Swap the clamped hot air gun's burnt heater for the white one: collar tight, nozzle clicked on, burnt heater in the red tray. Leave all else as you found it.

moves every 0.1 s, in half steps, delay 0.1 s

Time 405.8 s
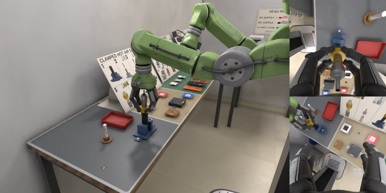C525 R541562474458589481500521598126t518426647i518574647m482574647r482426647e627545457 L500589426500600500405500532015t519515646i518485646m482485646r482514646e564536384

L501498498500392500500
L501498498500392500500
L501498498500392500500
L501498498502392501500
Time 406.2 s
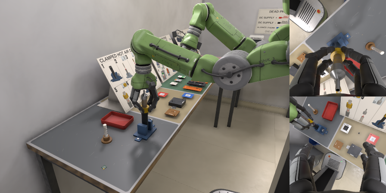C525 R541562474458589481500521598126t518426647i518574647m482574647r482426647e627545457 L500589426500600500410500455015t519515646i518485646m482485646r482514646e564539384

L501498498502392501500
L501496498500392500500
L501498498500390500500
L501498498500390500500
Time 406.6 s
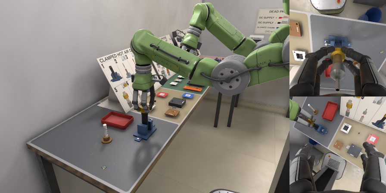C525 R541562474458589481500521598126t518426647i518574647m482574647r482426647e627545457 L500589426500600500467500405015t519515646i518485646m482485646r482514646e563542384

L503496499500392500500
L503496499500392500500
L501498498502392501500
L501498498502392501500
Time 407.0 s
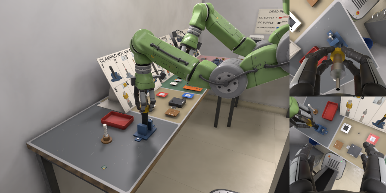C525 R540562474458589481500521598126t518426647i518574647m482574647r482426647e627545457 L500589426500600500544500410014t519515646i518485646m482485646r482514646e563545385

L503498499500392500500
L503498499500392500500
L503498499500398500500
L501498498500434500500
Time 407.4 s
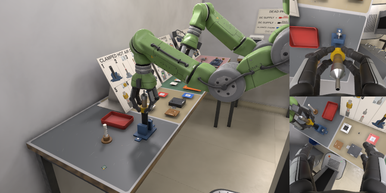C525 R540562474458589481500521598126t518426647i518574647m482574647r482426647e627545457 L500589426500600500597500475015t519515646i518485646m482485646r482514646e562548385

hold
hold
hold
L502498501500498500500t499494498i501509497m501509497r501491497
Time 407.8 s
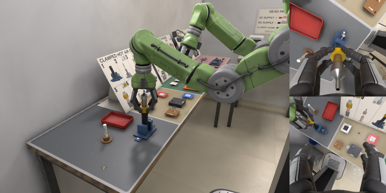C525 R541562474458589481500521598126t518426647i518574647m482574647r482426647e627545457 L500589426500600500600500495015t519515646i518485646m482485646r482514646e562549385

L502498501500494500500t500498499i500503499m500503499r500497499
Lt500501500i500499500m500499500r500501500
L501498498500502500500t500501500i500499500m500499500
L503498499500522500500t500502500i500498500m500498500r500501500
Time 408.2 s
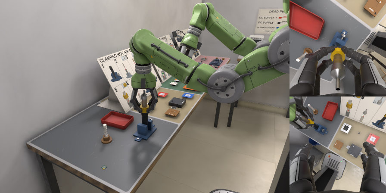C525 R540562474458589481500521598126t518426647i518574647m482574647r482426647e627545457 L500589426500600500600500497017t519517646i518484646m482484646r482516647e562549385

L503498499500546500500t500502500i500498500m500498500r500502500
L503498499500576500500t500506500i500494500m500494500r500507500
L501500498500600500500i500494500m500493500r500507499
L501500498500612500500m500493500
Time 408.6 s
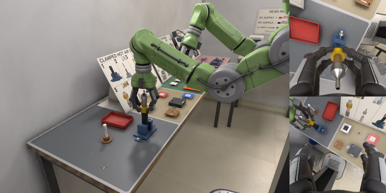C525 R540562474458589481500521598126t518426647i518574647m482574647r482426647e627545457 L500589426500600500594500467023t519520646i518481647m482481646r482519647e562548385

L501498498500616500500i500498500m500497500r500502500
L503498499500616500500
L503498499500616500500m500501500
L503500499500616500500
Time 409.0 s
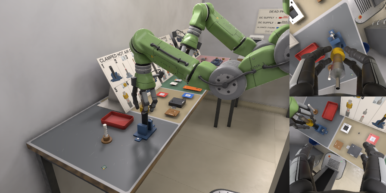C525 R541562474458589481500521598126t518426647i518574647m482574647r482426647e627545457 L500589426500600500540500409031t519523646i518477647m482476647r482524647e563546385

L501500498500614500500
L501500498500614500500
L501498498500614500500
L501498498500616500500
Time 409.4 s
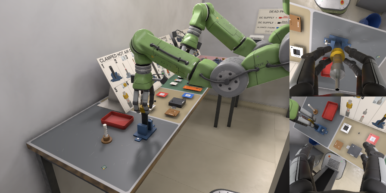C525 R541562474458589481500521598126t518426647i518574647m482574647r482426647e627545457 L500589426500600500460500408031t519523646i518477647m482476646r482524647e563543384

L503498499500616500500
L502498501500614500500
L503498499500614500500
L501498498502614501500
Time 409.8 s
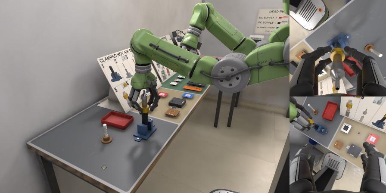C525 R541562474458589481500521598126t518426647i518574647m482574647r482426647e627545457 L500589426500600500403500477031t519523646i518477647m482477646r482524647e564539384

L501498498502614501500
L503500499499616502500
L503498499499616502500
L503498499500616500500
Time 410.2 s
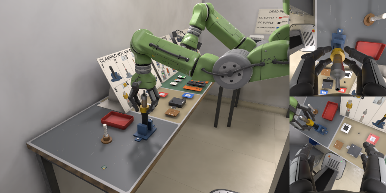C525 R540562474458589481500521598126t518426647i518574647m482574647r482426647e627545457 L500589426500600500412500547031t519523646i518477647m482477646r482524647e564537384

L501498498500614500500
L501498498500614500500
L501500498500614500500
L503500499500614500500
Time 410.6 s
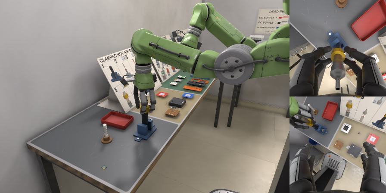C525 R541562474458589481500521598126t518426647i518574647m482574647r482426647e627545457 L500589426500600500485500599031t519523646i518477647m482477646r482524647e564533384

L501498498500616500500
L500498500502616501500
L503498499502606501500
L503498499500568500500
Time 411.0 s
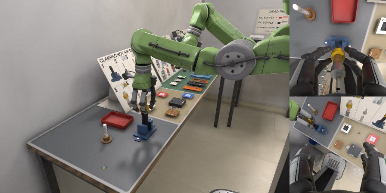C525 R541562474458589481500521598126t518426647i518574647m482574647r482426647e627545457 L500589426500600500555500584031t519523646i518477647m482477646r482524647e565531383

L503498499500528500500
hold
L501500498
hold
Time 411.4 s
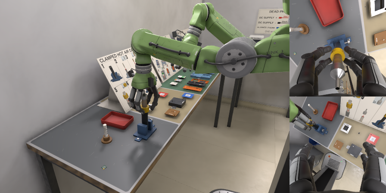C525 R540562474458589481500521598126t518426647i518574647m482574647r482426647e627545457 L500589426500600500578500563031t519523646i518477647m482477646r482524647e565530383

hold
L503500499500502500500t499495500i500505500m500505500r500495500
L503500499500504500500
L503498499500504500500i500505500m500505500r500495500
L501498498t500495500i500505500m500505500r500495500
Li500505500m500505500r500495500
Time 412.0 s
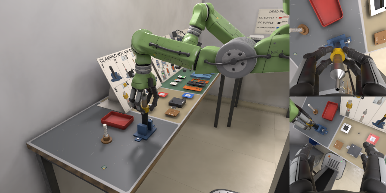C525 R541562474458589481500521598126t518426647i518574647m482574647r482426647e627545457 L500589426500600500579500561021t518519646i518481647m482481647r482519647e565529383

L501500498500496500500t501500500i500505500m500502500r500494500
L501500498500478500500t500497499i500504498m500505498r500495498
L503500499500454500500t500494497i500509496m500510496r500490496
L503500499500426500500t500493497
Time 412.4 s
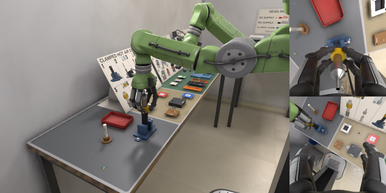C525 R541562474458589481500521598126t518426647i518574647m482574647r482426647e627545457 L500589426500600500575500566018t519518647i518484647m482483647r482517647e565530383

L503498499500404500500t500495498m500508497
L501498498500394500500i500509496m500508497r500491496
L501498498500394500500t500495498i500510496m500509497r500489496
L503496499500392500500t500494498i500511496m500511496r500488495
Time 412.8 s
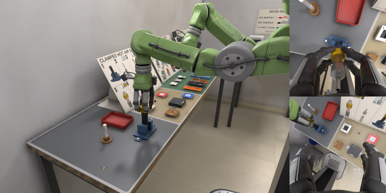C525 R540562474458589481500521598126t518426647i518574647m482574647r482426647e627545457 L500589426500600500522500597015t519515646i518485646m482485646r482516646e565533383

L503496499500392500500t499493498i500511496r500487495
L500498500500392500500i500512496m500511496
L500498500500392500500
L501496498499392502500
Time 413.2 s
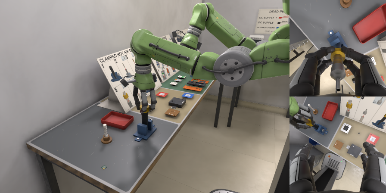C525 R540562474458589481500521598126t518426647i518574647m482574647r482426647e627545457 L500589426500600500448500585014t519515646i518485646m482485646r482515646e564536384

L501498498499394502500
L501498498500392500500
L501496498500392500500
L501498498500392500500
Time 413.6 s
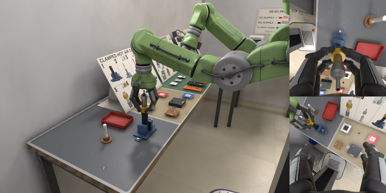C525 R541562474458589481500521598126t518426647i518574647m482574647r482426647e627545457 L500589426500600500403500525014t519515646i518485646m482485646r482515646e564539384

L501498498500392500500
L501496498500392500500
L501498498500392500500
L501498498500392500500
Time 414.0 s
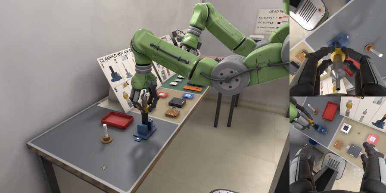C525 R541562474458589481500521598126t518426647i518574647m482574647r482426647e627545457 L500589426500600500413500450014t519515646i518485646m482485646r482515646e563542384

L501498498502392501500
L501498498502392501500
L501496498500394500500
L501498498500394500500
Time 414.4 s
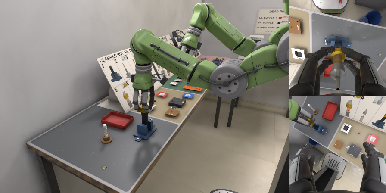C525 R541562474458589481500521598126t518426647i518574647m482574647r482426647e627545457 L500589426500600500473500404014t519515646i518485646m482485646r482515646e563545385

L501498498500392500500
L501496498500392500500
L501498498500392500500
L501498498500392500500
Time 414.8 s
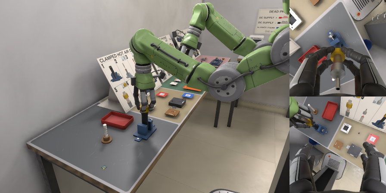C525 R541562474458589481500521598126t518426647i518574647m482574647r482426647e627545457 L500589426500600500556500417014t519515646i518485646m482485646r482515646e562548385

L501498498500392500500
L501498498500392500500
L503498499500400500500
L503498499499436502500
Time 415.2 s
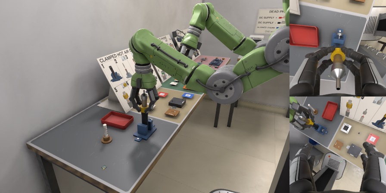C525 R541562474458589481500521598126t518426647i518574647m482574647r482426647e627545457 L500589426500600500596500471014t519515646i518485646m482485646r482515646e561550386

hold
L501498498500496500500i500510496m500509497r500490497
Lt500496498i500508497m500507498r500492498
Lt500497499i500506498m500505498r500494498
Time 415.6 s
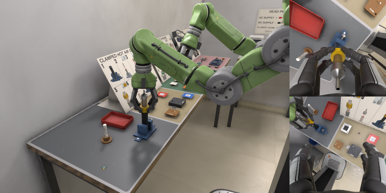C525 R540562474458589481500521598126t518426647i518574647m482574647r482426647e627545457 L500589426500600500600500499014t519515646i518485646m482485646r482516646e561551386

L503498499500498500500t500499499i500502499m500502499r500497499
L503498499500496500500t499500500i500499500m500499500r500500499
L503498499500496500500t500501500i500499500m500499500r500501500
L501498498500502500500t500502500i500499500m500499500r500501500
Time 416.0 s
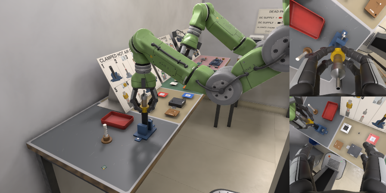C525 R540562474458589481500521598126t518426647i518574647m482574647r482426647e627545457 L500589426500600500600500501016t519516646i518484646m482484646r482517647e561551386

L501498498502522501500t500502500i500498500m500498500r500502500
L503498499502546501500t500506500i500494500m500494500r500505500
L503500499500576500500t499507500i500493500m500493500r500506499
L503500499500600500500i500495500m500495500r500504500
